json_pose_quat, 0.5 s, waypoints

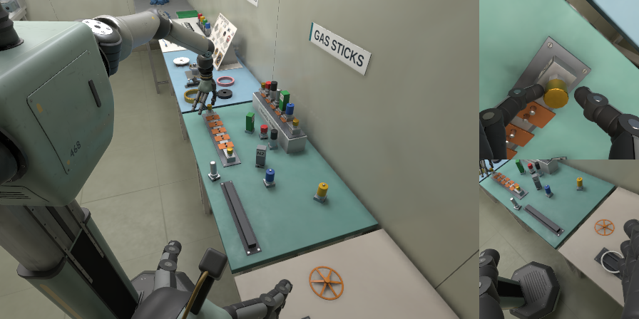R 422 -272 463, 25 77 -58, 91 -39 -13, 126, tips 0 -75 145, 23 74 147, 0 74 147, -23 74 147. L 247 810 74, 1 0 -100, 60 80 1, 32, tips 0 26 144, 23 -96 135, 0 -24 147, -23 -93 136. Base. Camera 450 -425 798, -3 75 -67, 100 4 0
{"right": {"position": [0.422, -0.272, 0.463], "rotation": [0.297, -0.757, -0.466, -0.348], "gripper": 0.126, "thumb": [0.000, -0.075, 0.145], "index": [0.023, 0.074, 0.147], "middle": [0.000, 0.074, 0.147], "ring": [-0.023, 0.074, 0.147]}, "left": {"position": [0.247, 0.810, 0.074], "rotation": [0.005, 0.313, 0.950, 0.001], "gripper": 0.032, "thumb": [0.000, 0.026, 0.144], "index": [0.023, -0.096, 0.135], "middle": [0.000, -0.024, 0.147], "ring": [-0.023, -0.093, 0.136]}, "base": [0.000, 0.000, 0.000]}

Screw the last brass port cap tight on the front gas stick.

{"right": {"position": [0.422, -0.272, 0.462], "rotation": [0.298, -0.757, -0.465, -0.349]}, "left": {"position": [0.246, 0.810, 0.074], "rotation": [0.008, -0.247, 0.969, -0.001], "gripper": 0.033, "thumb": [0.000, 0.026, 0.145], "index": [0.023, -0.102, 0.130], "ring": [-0.023, -0.102, 0.130]}}
